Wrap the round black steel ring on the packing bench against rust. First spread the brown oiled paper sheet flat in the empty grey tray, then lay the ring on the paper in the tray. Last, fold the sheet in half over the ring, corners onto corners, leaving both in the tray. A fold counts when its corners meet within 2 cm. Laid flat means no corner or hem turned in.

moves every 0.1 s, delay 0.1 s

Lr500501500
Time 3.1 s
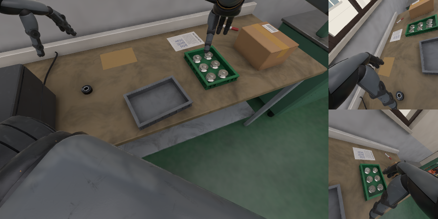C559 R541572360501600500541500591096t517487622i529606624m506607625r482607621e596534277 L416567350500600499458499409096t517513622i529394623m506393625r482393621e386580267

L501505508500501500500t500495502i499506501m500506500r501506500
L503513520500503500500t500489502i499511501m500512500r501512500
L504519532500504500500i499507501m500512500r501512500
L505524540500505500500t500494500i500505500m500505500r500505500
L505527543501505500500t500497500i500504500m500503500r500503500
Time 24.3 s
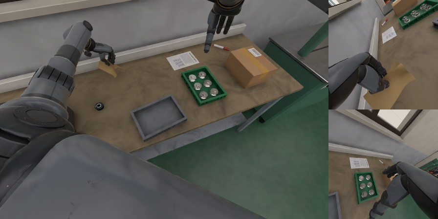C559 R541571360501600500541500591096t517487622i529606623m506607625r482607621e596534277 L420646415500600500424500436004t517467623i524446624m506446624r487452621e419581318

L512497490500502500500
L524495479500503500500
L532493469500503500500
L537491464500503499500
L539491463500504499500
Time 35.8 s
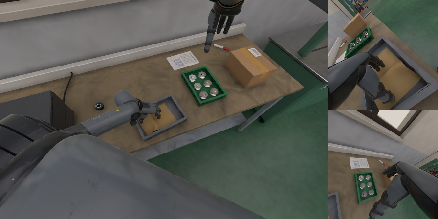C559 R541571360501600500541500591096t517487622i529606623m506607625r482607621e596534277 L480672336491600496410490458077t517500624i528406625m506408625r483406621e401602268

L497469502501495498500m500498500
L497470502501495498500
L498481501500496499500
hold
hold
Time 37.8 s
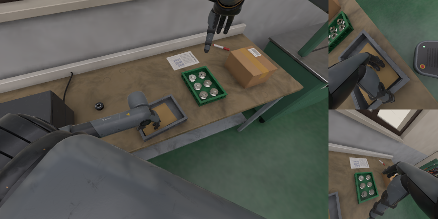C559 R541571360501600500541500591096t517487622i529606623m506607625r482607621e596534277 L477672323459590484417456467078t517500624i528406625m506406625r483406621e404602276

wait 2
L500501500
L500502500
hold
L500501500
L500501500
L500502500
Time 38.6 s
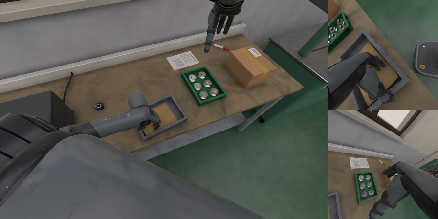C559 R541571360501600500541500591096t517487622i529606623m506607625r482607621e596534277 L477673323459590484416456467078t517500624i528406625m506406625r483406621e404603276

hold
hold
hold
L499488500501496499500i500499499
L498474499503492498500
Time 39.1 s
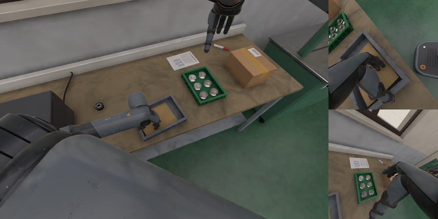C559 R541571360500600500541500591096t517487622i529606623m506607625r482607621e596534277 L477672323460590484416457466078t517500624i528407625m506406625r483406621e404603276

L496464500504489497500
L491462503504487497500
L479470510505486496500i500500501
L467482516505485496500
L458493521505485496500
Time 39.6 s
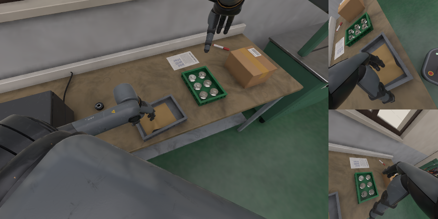C559 R541571360500600500541500591096t517487622i529606623m506607625r482607621e596534277 L471655326470594483424466444078t517500624i528406625m506406625r483406621e397598269

L454500523505485496500
L452503523505486496500e493491473
L452502523505486496500
L453502523506486496500
L453503523506486496500
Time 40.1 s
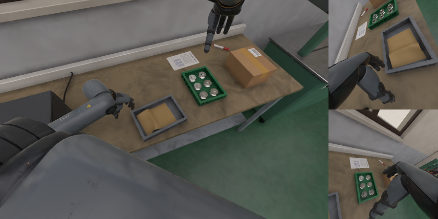C559 R541571360500600500541500591096t517487622i529606623m506607625r482607621e596534277 L446655338483597486441478422078t517500624i528406625m506406625r483406621e391591255

L453503523505485497500
L453502524505485497500
L453502524505486496500
L453502523506486496500
L453502523506486496500
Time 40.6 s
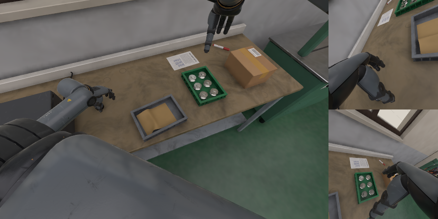C559 R541571360500600500541500591096t517487622i529606623m506607625r482607621e596534277 L420657351493599492464490407078t517500624i528406625m506406625r483406621e391591249

L455504522505486496500
L463513518504488497500
L473523513503492498500
L486529507502496500500
L496528503
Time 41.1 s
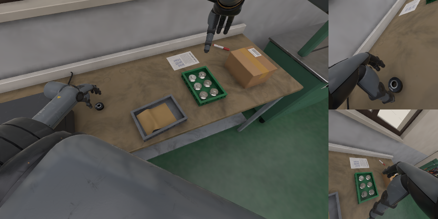C559 R541571360501600500541500591096t517487622i529606623m506607625r482607621e596534277 L400664361501600499484499401078t517500624i528406625m506406625r483406621e394594252

L501517500
hold
L501500499
hold
L501502500
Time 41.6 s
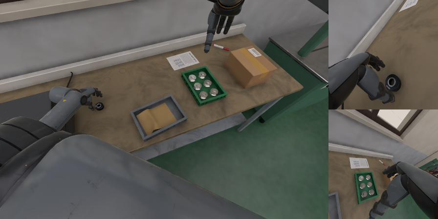C559 R541571360501600500541500591096t517487622i529606623m506607625r482607621e596534277 L400670361500600499484499401078t517500624i528406625m506406625r483406621e396597253

L502509500
L503516499501500500500
L503518499
L503516499
L501509499
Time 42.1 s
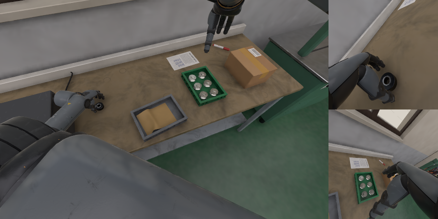C559 R541571360501600500541500591096t517487622i529606623m506607625r482607621e596534277 L401677361500600500484500401078t517500624i528406625m506406625r483406621e398600254

hold
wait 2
L501500500
Lt500496500i500503500m500505500r500505500
hold
Lt500496500i500503500m500505500r500505500
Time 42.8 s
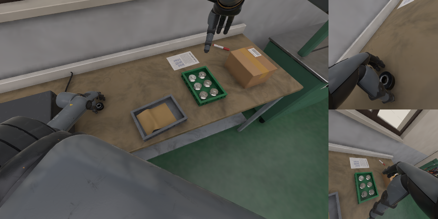C559 R541571360501600500541500591096t517487622i529606623m506607625r482607621e596534277 L401678361500600500484500401074t517498624i528408625m506409625r483409621e399601254

Lt500496500i500503500m500505500r500505500
Lt500496500i500503500m500505500r500505500
Lt500496500i500503500m500505500r500505500
Lt500496500i500503500m500505500r500505500
Lt500496500i500503500m500505500r500505500
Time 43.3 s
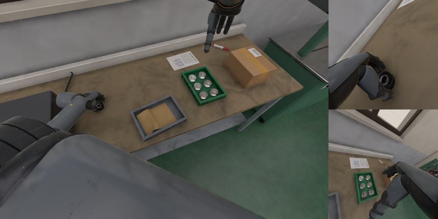C559 R541571360501600500541500591096t517487622i529606623m506607625r482607621e596534277 L401678361500600500484500401062t517493624i527412625m506416625r484417621e399601254

Lt500496500i500503500m500505500r500505500
Lt500496500i500503500m500505500r500505500
Lt500496500i500504500m500505500r500505500
Lt500496500i500504500m500505500r500505500
Lt500501500i500504500m500505500r500505500
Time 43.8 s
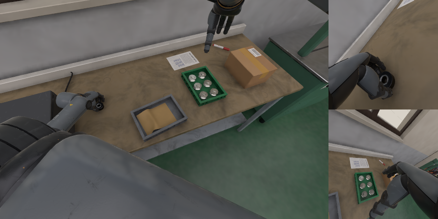C559 R541571360501600500541500591096t517487622i529606623m506607625r482607621e596534277 L401678361500600500484500401050t517488624i527418625m506424625r485424621e399601254

Li500505500m500505500r500505500
Li500505500m500501500r500505500
Li499506500r500505500
Li499506500r500505500
Li499506500r500505500
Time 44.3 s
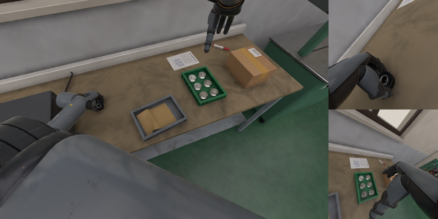C559 R541571360501600500541500591096t517487622i529606623m506607625r482607621e596534277 L401678361500600500484500401046t517489624i526426625m506427625r486432621e399601254

Lr500505500
Lt500492499i500504499m500503499r500499500
Lt501485499i500506498m500504499
Lt501481498i499509498m500505499
Lt501483498i499509498
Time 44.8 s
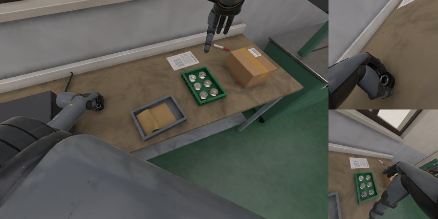C559 R541571360501600500541500591096t517487622i529606623m506607625r482607621e596534277 L401678361500600500484500401042t517487624i526428625m506428625r486434621e399601254

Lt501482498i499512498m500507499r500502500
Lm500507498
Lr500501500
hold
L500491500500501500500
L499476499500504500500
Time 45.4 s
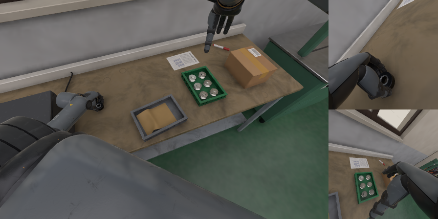C559 R541571360501600500541500591096t517487622i529606623m506607625r482607621e596534277 L401678361500600500484500401041t516486624i526429625m506429625r486436621e399601254

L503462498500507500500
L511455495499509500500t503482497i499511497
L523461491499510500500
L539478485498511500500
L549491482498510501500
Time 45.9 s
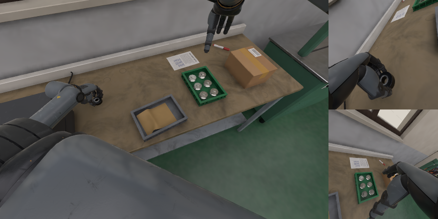C559 R541571360501600500541500591096t517487622i529606623m506607625r482607621e596534277 L409659358500600500469499405041t516486624i526429625m506429625r486435621e392591251

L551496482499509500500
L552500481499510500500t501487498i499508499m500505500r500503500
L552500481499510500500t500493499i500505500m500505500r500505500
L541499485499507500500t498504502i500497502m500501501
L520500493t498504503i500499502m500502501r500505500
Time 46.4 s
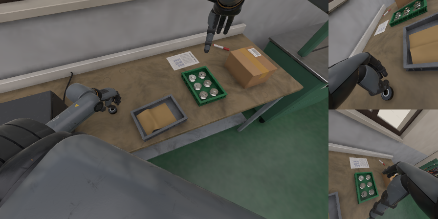C559 R541571360501600500541500591096t517487622i529606623m506607625r482607621e596534277 L436658348498600498453497412009t518466621i525442623m506438623r486439621e393593248

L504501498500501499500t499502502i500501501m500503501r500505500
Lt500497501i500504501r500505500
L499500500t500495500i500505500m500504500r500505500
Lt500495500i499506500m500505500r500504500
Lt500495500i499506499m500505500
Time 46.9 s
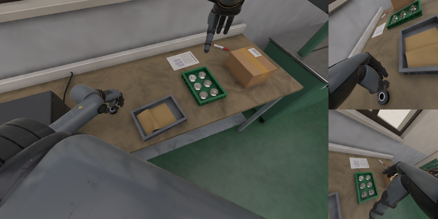C559 R541571360501600500541500591096t517487622i529606623m506607625r482607621e596534277 L439658347499600498451497413007t517467624i524444625m506442624r487446621e394594247

Lt500495500m500505500
L497501501t500503500i501491500m500494500r499490500
L490503504501501500500t500510500i501486501m500488500r499484500
L483506507501503500500t500516500i501484500m500484500r498481500
L479507509500503499500t500518500i502483500m500484500r498482500
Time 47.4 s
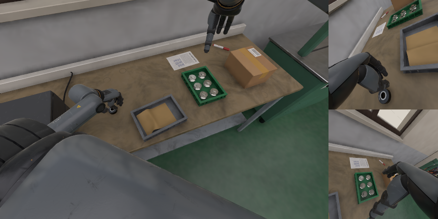C559 R541571360500600500541500591096t517487622i529606623m506607625r482607621e596534277 L436659348499600498450498413015t517470624i525437625m506437624r486436621e393593248

L478507510501503499500t500518500i502481500m500483500
L479506510501503500500t500518500i502480500m500481500r499484500
L480506510501503500500t500514500i501486500m500485500r499486500
L482508509501503500500
L486511506
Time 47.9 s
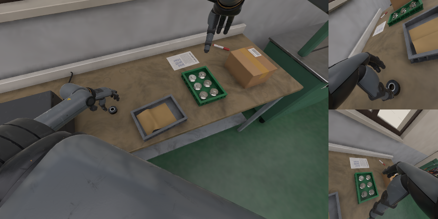C559 R541571360500600500541500591096t517487622i529606623m506607625r482607621e596534277 L425663354500600500445500417068t517496624i527411625m506411625r484411621e389588253

L492513503500501500500
L497513501
L499514500
L501512500
L501506500
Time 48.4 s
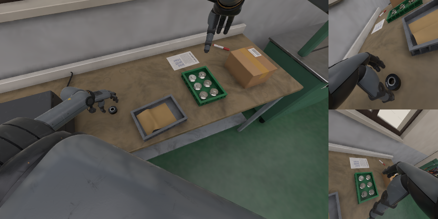C559 R541571360501600500541500591096t517487622i529606623m506607625r482607621e596534277 L422670355500600500444500417072t517498624i528410625m506409625r483409621e390589256

hold
hold
hold
L500508500
L501517500
L501518500
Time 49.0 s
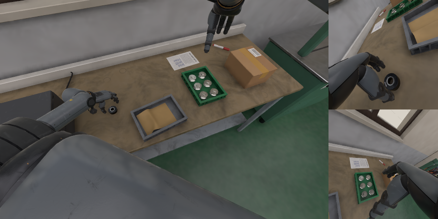C559 R541571360501600500541500591096t517487622i529606623m506607625r482607621e596534277 L422672355500600500444500417072t517498624i528410625m506409625r483409621e390590257

L501514501
L501508500
hold
L500500500
hold
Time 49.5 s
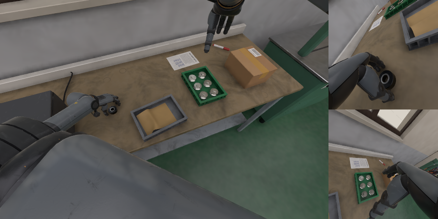C559 R541571360501600500541500591096t517487622i529606623m506607625r482607621e596534277 L422679355500600500444500417072t517498624i528410625m506409625r483409621e392593258

L500500500t500498500i500502500m500503500r500502500
Lt500496500i500504500m500505500r500504500
Lm500505500r500505500
Lt500496500i500504500m500505500r500505500
Lt500496500i500504500m500505500r500505500
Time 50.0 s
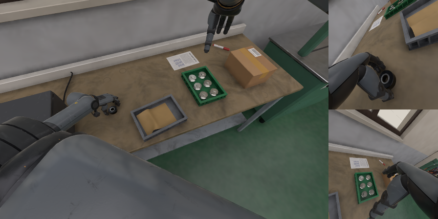C559 R541571360501600500541500591096t517487622i529606623m506607625r482607621e596534277 L422679355500600500444500417064t517494624i527413625m506414625r484413621e392593258

Lt500496500i500504500m500505500r500505500
Lt500496500i500504500m500505500r500505500
Lt500496500i500504500m500505500r500505500
Lt500496500i500505500m500505500r500505500
Lt500496500i500505500m500505500r500505500
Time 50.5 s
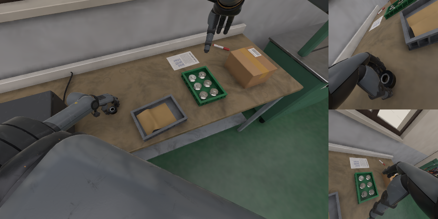C559 R541571360501600500541500591096t517487622i529606623m506607625r482607621e596534277 L422679355500600500444500417051t517489624i527420625m506422625r485421621e392593258

Lt500501500i500505500m500505500r500505500
Li499505500m500505500r500505500
Li499506500m500505500r500505500
Li499506500m500505500r500505500
Li500500499m500505500r500505500
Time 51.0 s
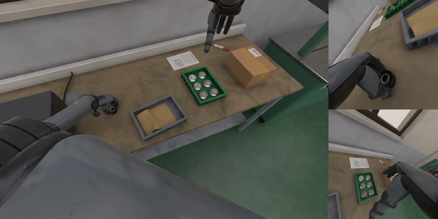C559 R541571360501600500541500591096t517487622i529606623m506607625r482607621e596534277 L422679355500600500444500417044t517489624i526427625m506430625r485429621e392593258

Lm500505500r500505500
Li500499500m500505500r500506500
Lt500493499i500504500m500501499r500503500
Lt501484498i499508499m500502498
Lt501479497i499511498m500504498
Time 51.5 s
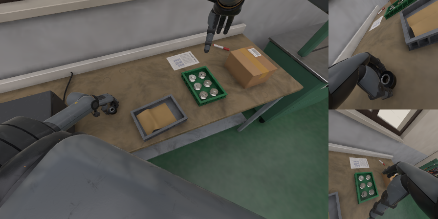C559 R541571360501600500541500591096t517487622i529606623m506607625r482607621e596534277 L422679355500600500444500417040t517488624i526429625m506434625r486436621e392593258

Lt501485498i499508498
Lt501484498i499511498m500507498r500502500
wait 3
L500490499500501500500
L500479499
L501470500500501500500t502482498
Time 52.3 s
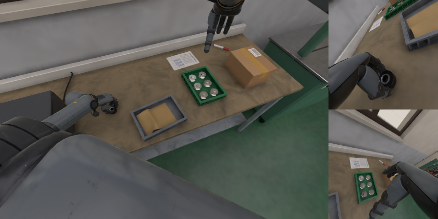C560 R541571360501600500541500591096t517487622i529606623m506607625r482607621e596534277 L422676355500600500443500418038t516487623i526429625m506434624r486438621e392592258

L504465498499502500500t502483498i499510498
L514468494499503500500t502481497i499511497
L525475490t502479497i499513497m500507498
L532485487500502500500t502477497i499514497m500508498
L537493486500503500500
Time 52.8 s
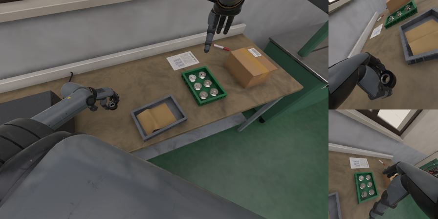C559 R541571360501600500541500591096t517487622i529606623m506607625r482607621e596534277 L430661352500600499440499420038t517486623i526429625m506434625r486438621e388586255

L539498484499502500500t502478496m500508497
L538498485499502500500i499514496
L538498485499502500500
L539498485500502500500
L538498484500503500500
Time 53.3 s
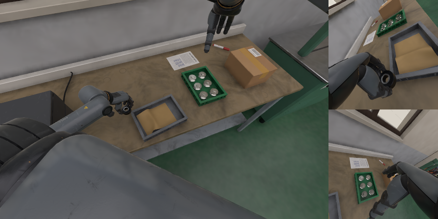C559 R541571360501600500541500591096t517487622i529606623m506607625r482607621e596534277 L451660344499600498437498422038t517486624i526429625m506434625r486438621e393593252

L538498484
L538498485500502500500
L536499486499502500500
L528504489499502500500
L518509492
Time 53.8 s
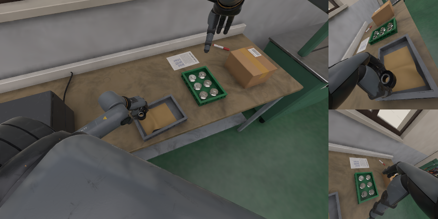C559 R541571360501600500541500591096t517487622i529606623m506607625r482607621e596534277 L471660336498600497434497425038t517486624i526429625m506434625r486438621e400601251

L509506496500501500500
L503501499
hold
hold
L500501500500492500500
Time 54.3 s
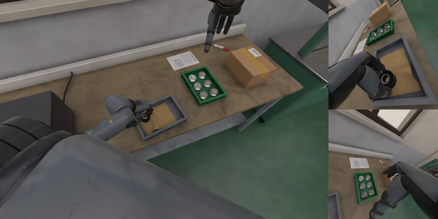C559 R541571360501600500541500591096t517487622i529606623m506607625r482607621e596534277 L474663335498600497433497426038t517486624i526429625m506434625r486438621e403604251

L500504500501485499500e523515478
L500505499501483499500e527516475
L500504499501482500500e527513479
L501504499501482500500
L500505500501482500500
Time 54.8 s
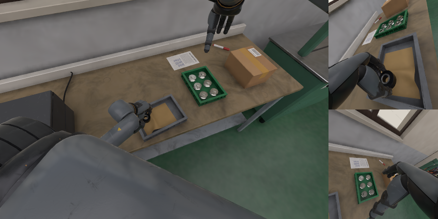C559 R541571360500600500541500591096t517487622i529606623m506607625r482607621e596534277 L474665335499600498456498410038t517486624i526429625m506434625r486438621e413610242

L500505500501482500500
L500504500501483500500
L500504500500483500500e520505492
L501504500500483499500e512503497
L501506500501487500500e506502500
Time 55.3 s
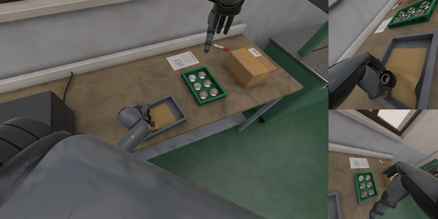C559 R541571360500600500541500591096t517487622i529606623m506607625r482607621e596534277 L474668334500600499488499401038t517486624i526429625m506434625r486438621e427614234

L500508500501492500500e501501502
L500511500e495500505
L500514500e495500505
L500514500e498501503
L500511499e501501501
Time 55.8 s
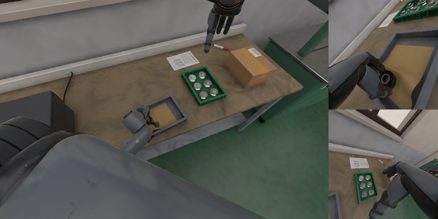C559 R541571360501600500541500591096t517487622i529606623m506607625r482607621e596534277 L474674334500600500499500400038t517486624i526429625m506434625r486438621e428615235

L500506499e501500500
hold
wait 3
L500500500
L500501500
L500501500
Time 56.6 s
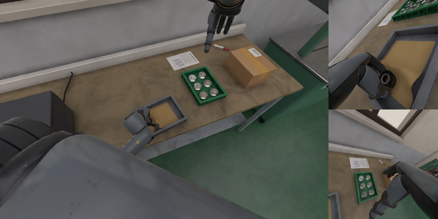C559 R541571360501600500541500591096t517487622i529606623m506607625r482607621e596534277 L474677334500600500499500400038t517486624i526429625m506434625r486438621e428615235

L500501500
L500501500
L500502500
hold
L500499500
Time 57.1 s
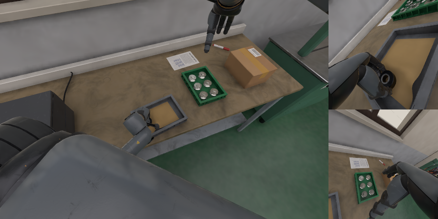C559 R541571360501600500541500591096t517487622i529606623m506607625r482607621e596534277 L474678335500600500499500400038t517486624i526430625m506435625r486438621e428615235

hold
L500499500
hold
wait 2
L500500499t502483498i499510498m500506498
Lt501494499i500503499m500502499
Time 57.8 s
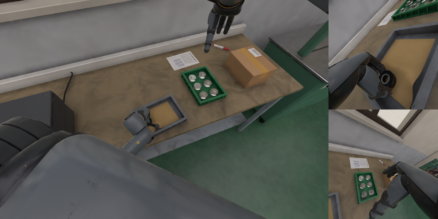C559 R541571360501600500541500591096t517487622i529606623m506607625r482607621e596534277 L474678335500600500499500400038t517486624i526429625m506435625r486438621e428615235

Lt500501500i500499500m500499500r500499500
L500500500t500501500i500499500m500499500r500498500
Lt500501500i500499500m500498500r500497500
Lt500502500i500498500m500497500r500497500
Lt500504500i501494500m500493500r499493500
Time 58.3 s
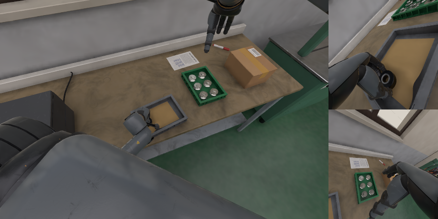C559 R541571360501600500541500591096t517487622i529606623m506607625r482607621e596534277 L474678334500600500499500400042t517489624i526427625m506432625r486436621e428615235

Lt500508500i501489500m500485500r499488500
Lt500505500i501490500m500485500r498483500
Lt500501500r499486500
Lt500497500
hold
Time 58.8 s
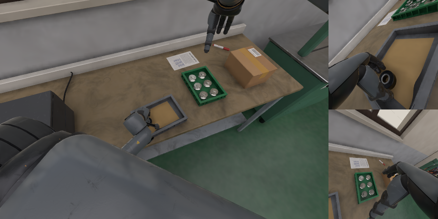C559 R541571360501600500541500591096t517487622i529606623m506607625r482607621e596534277 L474678334500600500499500400062t517494624i527416625m506415625r484417621e428615235

Lt500498500
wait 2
Lt500495500i500504500m500505500r500505500
hold
Lt500495500i500505500m500505500r500505500
Lt500501500i500505500m500505500r500505500
Lt500501500i500505500m500505500r500505500
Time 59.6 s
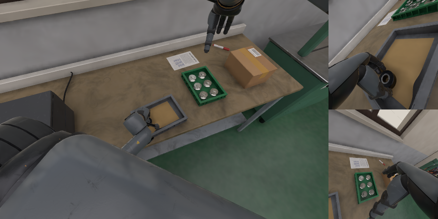C559 R541571360501600500541500591096t517487622i529606623m506607625r482607621e596534277 L474678334500600500499500400052t517488624i527419625m506420625r484420621e428615235

Li499505500m500506500r500505500
Li499506500m500506500r500506500
Li499506500m500506500r501506500
Li499506500m500506500r501506500
Li500500499m500506500r501506500
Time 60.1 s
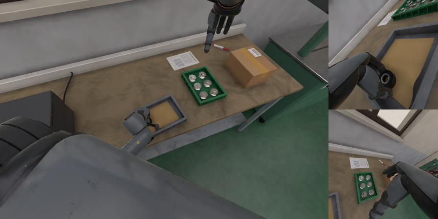C559 R541571360501600500541500591096t517487622i529606623m506607625r482607621e596534277 L474678334500600500499500400044t517489624i526428625m506429625r485429621e428615235

Lm500506500r501506500
Li500499500m500506500r501506500
Lt500495500i500501500m500501499r500502500
Lt500489500i500504500m500501499
Lt500486499i500506499m500502498
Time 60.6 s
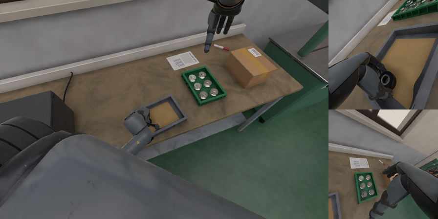C559 R541571360501600500541500591096t517487622i529606623m506607625r482607621e596534277 L474678334500600500499500400042t517490624i526428625m506435625r486437621e428615235

Lt501487499m500504498
Lt501487499i499507499m500506498
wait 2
Lt501487498
hold
L500496500
L500490500
